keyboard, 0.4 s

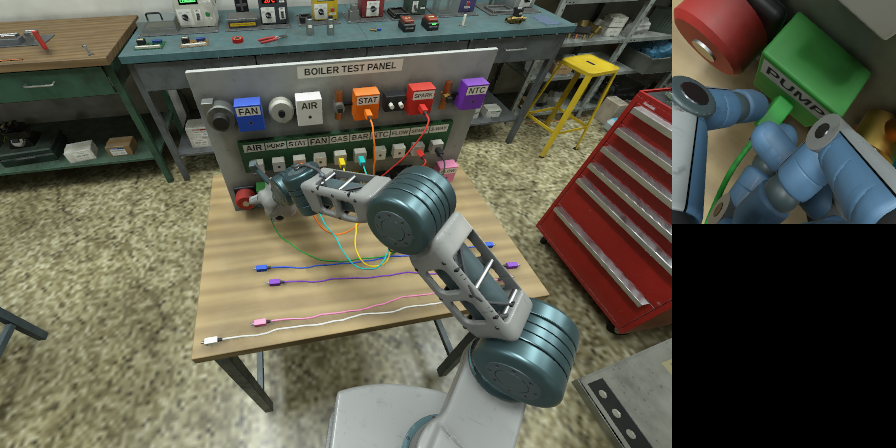R -176 629 611, -33 77 54, 94 26 20, 0, tips 0 -29 157, -23 0 98, 0 -15 133, 0 0 150. Base. Head 9 50. Camera 697, 0 76 65, 100 0 0

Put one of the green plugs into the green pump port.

> z14 thumb 0 0 1 ring -2 0 1
